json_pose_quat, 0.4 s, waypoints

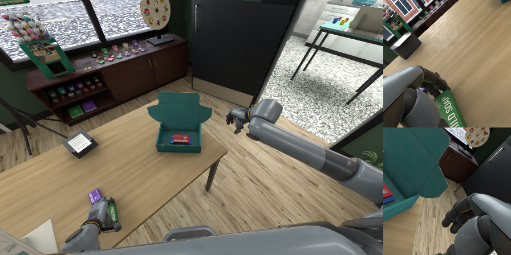R 535 -245 222, 2 1 -100, 98 19 2, 45, tips 17 16 124, 26 78 125, 6 78 125, -15 78 121. L 266 330 17, 3 -1 -100, -93 -37 -3, 75, tips 17 -1 124, 28 -92 125, 6 -93 125, -17 -92 121. Base. Head -6 50. Camera 126 -8 736, 63 -6 -77, -10 -100 0
{"right": {"position": [0.535, -0.245, 0.222], "rotation": [0.006, 0.638, 0.770, 0.011], "gripper": 0.045, "thumb": [0.017, 0.016, 0.124], "index": [0.026, 0.078, 0.125], "middle": [0.006, 0.078, 0.125], "ring": [-0.015, 0.078, 0.121]}, "left": {"position": [0.266, 0.330, 0.017], "rotation": [0.004, -0.829, 0.559, -0.017], "gripper": 0.075, "thumb": [0.017, -0.001, 0.124], "index": [0.028, -0.092, 0.125], "middle": [0.006, -0.093, 0.125], "ring": [-0.017, -0.092, 0.121]}, "base": [0.000, 0.000, 0.000], "head": [-0.098, 0.880]}

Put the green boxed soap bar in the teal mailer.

{"right": {"index": [0.027, 0.078, 0.125], "ring": [-0.016, 0.078, 0.121]}, "left": {"position": [0.275, 0.325, 0.050], "rotation": [0.006, -0.825, 0.564, -0.016], "gripper": 0.060, "thumb": [0.018, -0.022, 0.124], "index": [0.027, -0.080, 0.125], "middle": [0.006, -0.087, 0.124], "ring": [-0.017, -0.089, 0.121]}}
